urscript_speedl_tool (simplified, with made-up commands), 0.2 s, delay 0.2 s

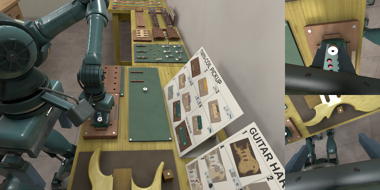R -148 307 177, 0 100 0, -7 0 -100, 110. L -134 549 449, 1 100 1, -96 1 28, 27. Base. Camera 1471, 3 68 73, 100 -5 0

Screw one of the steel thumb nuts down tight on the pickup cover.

right: speedl(in_tool([0.000, 0.000, 0.000, 0.00, 0.00, 0.00]), a=5)
right: rq_move(0)
left: speedl(in_tool([0.001, 0.000, 0.003, 0.01, 0.01, 1.94]), a=5)
left: rq_move(227)
set_base([0.000, 0.000, 0.00])
